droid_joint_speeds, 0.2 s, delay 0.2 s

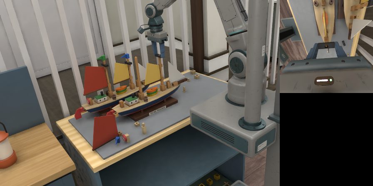R joints 5 19 19 104 -8 58 -72, 523 84 288, 0 -1 -100, 100 -1 0, 51. Torso joints 569. Base. Camera -566 868 703, 78 -46 -42, -55 -82 -13

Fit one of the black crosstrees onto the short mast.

[-0.02, 0.09, -0.02, 0.07, -0.04, -0.15, 0.03, 0.62, 0.000, 0.000, 0.000, 0.00]
